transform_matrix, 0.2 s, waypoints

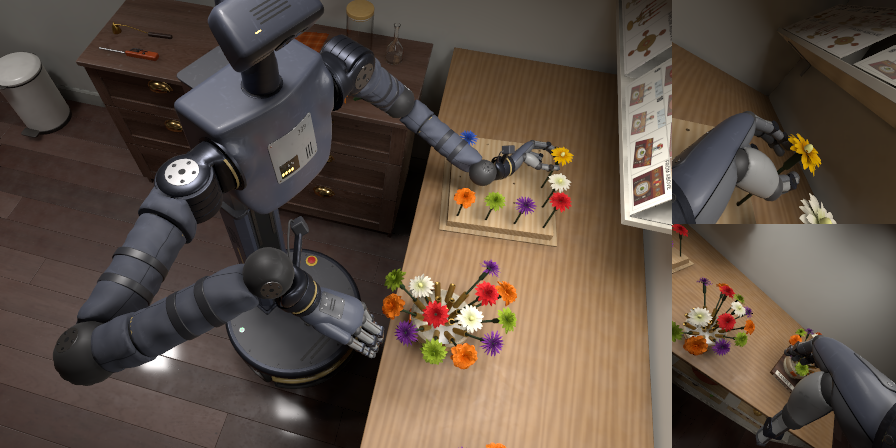R 442 -220 1240, 0 -1 -100, 87 49 0, 96, tips 15 -12 123, 21 106 124, 4 106 125, -13 107 122, -28 104 102. L 507 629 960, 89 43 -17, 43 -90 -6, 28, tips 14 -25 125, 24 -68 125, 7 -68 125, -10 -40 66, -21 -39 59. Base. Camera 650 -461 2076, -36 40 -84, 75 66 -1
right matrix: -0.494 0.869 0.001 0.442 0.869 0.494 -0.007 -0.220 -0.006 -0.003 -1.000 1.240; gripper: 0.096; thumb: 0.015 -0.012 0.123; index: 0.021 0.106 0.124; middle: 0.004 0.106 0.125; ring: -0.013 0.107 0.122; little: -0.028 0.104 0.102
left matrix: 0.177 0.429 0.886 0.507 0.015 -0.901 0.434 0.629 0.984 -0.064 -0.166 0.960; gripper: 0.028; thumb: 0.014 -0.025 0.125; index: 0.024 -0.068 0.125; middle: 0.007 -0.068 0.125; ring: -0.010 -0.040 0.066; little: -0.021 -0.039 0.059
base: 0.000 0.000 0.000

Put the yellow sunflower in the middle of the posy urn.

right matrix: -0.494 0.869 0.001 0.442 0.869 0.494 -0.006 -0.220 -0.006 -0.003 -1.000 1.240
left matrix: 0.177 0.430 0.885 0.509 0.016 -0.901 0.434 0.630 0.984 -0.063 -0.166 0.962; thumb: 0.015 -0.025 0.125
